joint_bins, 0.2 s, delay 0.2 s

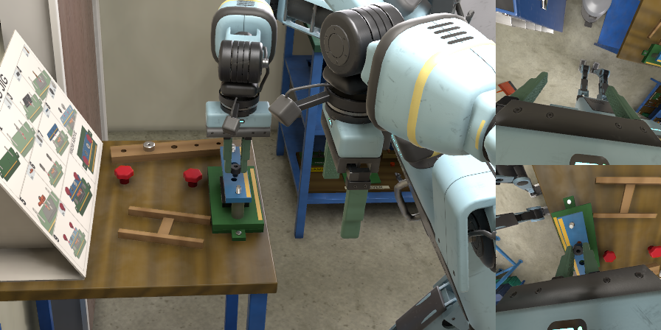R joints 121 49 -94 131 -87 88 -8, 374 -184 104, 0 0 -100, 100 0 0, 18. L joints 13 129 56 129 -38 90 -116, 285 230 335, 0 0 -100, 0 -100 0, 110. Torso joints 410. Base. Camera 486 960 876, -10 -83 -56, -100 9 5

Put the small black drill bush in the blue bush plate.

127 128 128 127 127 128 127 0 128 128 128 128 128 128 128 255 128 128 128 128
